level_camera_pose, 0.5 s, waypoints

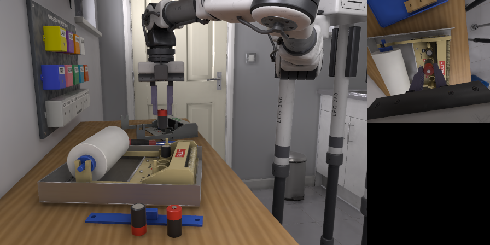R -55 112 762, 0 100 0, 100 0 5, 24. Base. Camera 278, 0 19 98, 100 1 0
R486528440500600500600500505024 B500500500

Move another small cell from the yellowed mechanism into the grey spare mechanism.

R488528488501600500597499523018
